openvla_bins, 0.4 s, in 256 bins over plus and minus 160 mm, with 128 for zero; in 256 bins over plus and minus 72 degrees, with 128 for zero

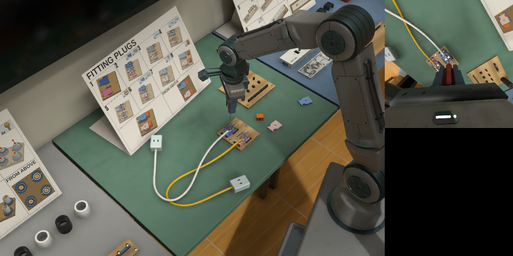R 119 -68 1445, 2 65 76, -22 -74 63, 20. Base. Camera 1932, -2 -65 -76

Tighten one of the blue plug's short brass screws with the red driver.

128 130 129 128 112 109 34 128 128 128
